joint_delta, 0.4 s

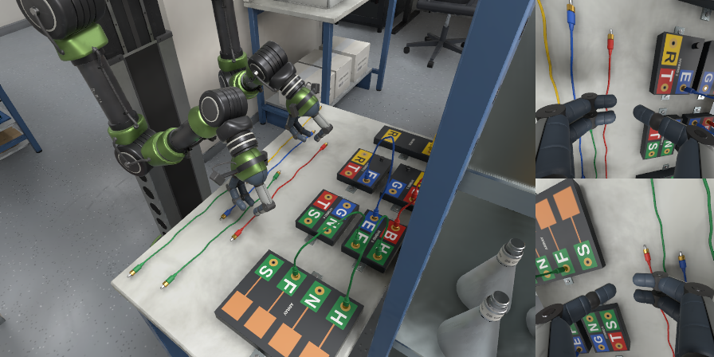R joints -13 2 128 156 88 13, 499 -197 98, 10 -18 -98, -97 19 -13, 20, tips 0 -19 129, 12 18 131, -12 18 130. L joints -29 -2 132 154 83 18, 472 93 97, 21 10 -97, 98 -2 21, 20, tips 0 19 129, 12 -18 131, -12 -18 131. Torso joints 626. Base. Camera 878 -567 689, -48 55 -69, 79 61 -7

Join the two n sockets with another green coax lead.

R576462528528524252499t500500500i500500500m500500500 L376537461434600390501t500500500i500500500m500500500 B500500500
